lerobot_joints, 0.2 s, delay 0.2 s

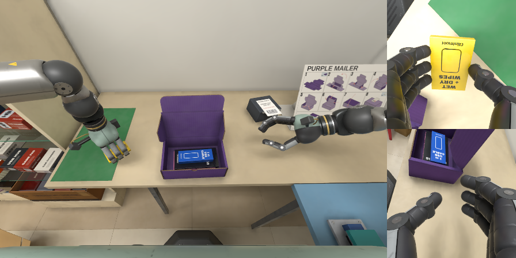R joints 88 90 -94 119 -39 37 116, 456 -253 170, 19 83 -53, 90 7 43, 26, tips 0 -22 145, 23 21 147, 0 21 147, -23 21 147. L joints 117 57 -120 122 -76 7 14, 445 294 94, 2 1 -100, 75 66 2, 50, tips 0 32 145, 23 -35 146, 0 -35 146, -23 -35 147. Torso joints 672. Base. Head 0 50. Camera 131 -1 592, 64 0 -77, 0 -100 0
{"right_j1.pos": 87.5, "right_j2.pos": 89.6, "right_j3.pos": -94.3, "right_j4.pos": 118.6, "right_j5.pos": -39.2, "right_j6.pos": 36.9, "right_j7.pos": 115.7, "right_grip.pos": 20, "right_thumb_x.pos": 0.0, "right_thumb_y.pos": -22.3, "right_thumb_z.pos": 144.8, "right_index_x.pos": 23.0, "right_index_y.pos": 20.7, "right_index_z.pos": 146.8, "right_middle_x.pos": 0.0, "right_middle_y.pos": 21.2, "right_middle_z.pos": 146.9, "right_ring_x.pos": -23.0, "right_ring_y.pos": 21.1, "right_ring_z.pos": 146.9, "left_j1.pos": 116.6, "left_j2.pos": 56.7, "left_j3.pos": -120.0, "left_j4.pos": 122.2, "left_j5.pos": -76.2, "left_j6.pos": 7.0, "left_j7.pos": 13.8, "left_grip.pos": 39, "left_thumb_x.pos": 0.0, "left_thumb_y.pos": 32.4, "left_thumb_z.pos": 144.6, "left_index_x.pos": 23.0, "left_index_y.pos": -35.1, "left_index_z.pos": 146.5, "left_middle_x.pos": 0.0, "left_middle_y.pos": -35.1, "left_middle_z.pos": 146.3, "left_ring_x.pos": -23.0, "left_ring_y.pos": -35.0, "left_ring_z.pos": 146.5, "t1.pos": 672.2, "forward.pos": 0.0, "left.pos": 0.0, "turn_left.pos": 0.0, "pan.pos": -0.1, "tilt.pos": 50.0}

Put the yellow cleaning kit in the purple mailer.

{"right_j1.pos": 87.5, "right_j2.pos": 89.5, "right_j3.pos": -94.4, "right_j4.pos": 118.5, "right_j5.pos": -39.2, "right_j6.pos": 36.8, "right_j7.pos": 115.6, "right_grip.pos": 21, "right_thumb_x.pos": 0.0, "right_thumb_y.pos": -22.3, "right_thumb_z.pos": 145.0, "right_index_x.pos": 23.0, "right_index_y.pos": 21.4, "right_index_z.pos": 147.2, "right_middle_x.pos": 0.0, "right_middle_y.pos": 20.6, "right_middle_z.pos": 147.1, "right_ring_x.pos": -23.0, "right_ring_y.pos": 21.4, "right_ring_z.pos": 147.1, "left_j1.pos": 120.0, "left_j2.pos": 47.7, "left_j3.pos": -119.4, "left_j4.pos": 134.7, "left_j5.pos": -71.7, "left_j6.pos": 9.0, "left_j7.pos": 17.9, "left_grip.pos": 28, "left_thumb_x.pos": 0.0, "left_thumb_y.pos": 22.1, "left_thumb_z.pos": 142.0, "left_index_x.pos": 23.0, "left_index_y.pos": -30.2, "left_index_z.pos": 145.9, "left_middle_x.pos": 0.0, "left_middle_y.pos": -29.5, "left_middle_z.pos": 145.8, "left_ring_x.pos": -23.0, "left_ring_y.pos": -28.9, "left_ring_z.pos": 145.8, "t1.pos": 672.6, "forward.pos": -0.1, "left.pos": 0.0, "turn_left.pos": 0.0, "pan.pos": -0.1, "tilt.pos": 50.0}
